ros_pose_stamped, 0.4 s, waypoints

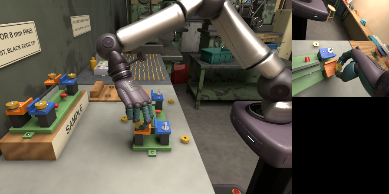R 509 74 100, 0 0 -100, -66 75 0, 23, tips 15 28 124, 23 66 125, 6 66 125, -10 40 65, -21 39 58. Base. Camera 502 531 408, -3 -90 -44, -100 2 1
pose: {position: {x: 0.5086, y: 0.0738, z: 0.1004}, orientation: {x: -0.353, y: 0.936, z: -0.002, w: 0.000}}
gripper: {position: 0.0232}
thumb: {thumb_x: 0.0151, thumb_y: 0.0279, thumb_z: 0.1240}
index: {index_x: 0.0234, index_y: 0.0664, index_z: 0.1253}
middle: {middle_x: 0.0060, middle_y: 0.0657, middle_z: 0.1252}
ring: {ring_x: -0.0098, ring_y: 0.0403, ring_z: 0.0646}
little: {little_x: -0.0211, little_y: 0.0393, little_z: 0.0585}
base: {forward: 0.0000, left: 0.0000, turn_left: 0.000}

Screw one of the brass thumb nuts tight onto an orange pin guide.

pose: {position: {x: 0.5086, y: 0.0738, z: 0.1004}, orientation: {x: -0.027, y: 1.000, z: -0.002, w: 0.001}}
gripper: {position: 0.0082}
thumb: {thumb_x: 0.0161, thumb_y: 0.0360, thumb_z: 0.1220}
index: {index_x: 0.0233, index_y: 0.0616, index_z: 0.1244}
middle: {middle_x: 0.0059, middle_y: 0.0613, middle_z: 0.1234}
ring: {ring_x: -0.0097, ring_y: 0.0403, ring_z: 0.0606}
little: {little_x: -0.0208, little_y: 0.0395, little_z: 0.0550}
base: {forward: -0.0007, left: -0.0004, turn_left: 0.000}
